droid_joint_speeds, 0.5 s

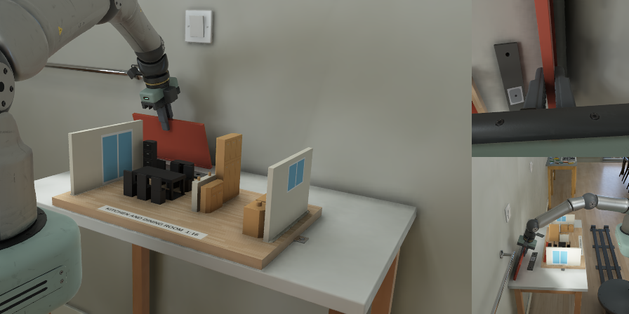R joints -23 66 1 45 -12 51 -60, 771 280 116, 34 -1 -94, 94 -1 34, 10. Torso joints 529. Base. Camera -236 -490 360, 85 46 -25, 49 -87 5

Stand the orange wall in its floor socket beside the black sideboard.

[0.02, -0.16, 0.00, 0.20, 0.00, -0.05, -0.01, 1.00, 0.000, 0.000, 0.000, 0.000]
